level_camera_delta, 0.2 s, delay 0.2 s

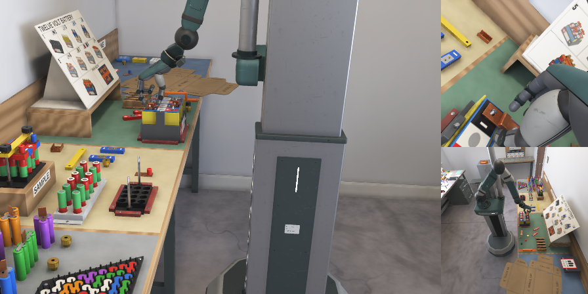R -211 486 1593, 0 100 -2, -100 0 4, 19, tips 15 23 124, 15 71 126, 7 43 73. Base. Camera 1431, 1 37 93, 100 -4 0

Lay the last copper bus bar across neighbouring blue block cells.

R511477550507501501502t500499500i500501500m500500500 B500500500
